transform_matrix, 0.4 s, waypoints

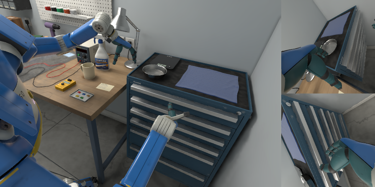R 670 -91 98, 55 83 8, 32 -13 -94, 42, tips 15 19 124, 21 75 125, 4 75 125. L 567 230 226, 0 0 -100, -100 0 0, 96, tips 15 12 123, 21 -106 124, 4 -106 125. Camera 255 -526 591, 40 71 -58, 89 -46 5
right matrix: 0.768 0.322 0.554 0.670 -0.545 -0.127 0.829 -0.091 0.337 -0.938 0.078 0.098; gripper: 0.042; thumb: 0.015 0.019 0.124; index: 0.021 0.075 0.125; middle: 0.004 0.075 0.125
left matrix: 0.001 -1.000 -0.003 0.567 -1.000 -0.001 0.000 0.230 0.000 0.003 -1.000 0.226; gripper: 0.096; thumb: 0.015 0.012 0.123; index: 0.021 -0.106 0.124; middle: 0.004 -0.106 0.125

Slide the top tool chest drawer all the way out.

right matrix: 0.595 0.208 0.776 0.720 -0.804 0.148 0.576 -0.058 0.005 -0.967 0.255 0.054; thumb: 0.015 0.018 0.124; middle: 0.004 0.076 0.125
left matrix: 0.001 -1.000 -0.002 0.567 -1.000 -0.001 -0.001 0.230 0.001 0.002 -1.000 0.226
